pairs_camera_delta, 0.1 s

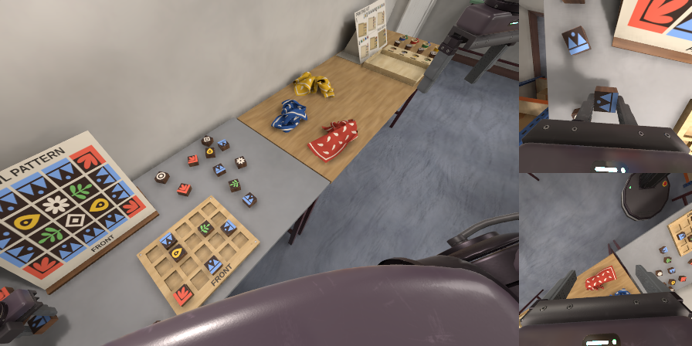R 381 -185 421, 0 59 81, -96 23 -17, 110. L -546 368 524, 0 59 81, 62 -63 46, 39. Base. Camera 1516, 0 -59 -81

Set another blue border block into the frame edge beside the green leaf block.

R: position x=+0 y=-1 z=+1 | L: position x=+52 y=-33 z=+23 rotation rx=-0.1 ry=+0.3 rz=+0.4 grip=-10 | base forward=+0 left=+0 turn_left=+0.0
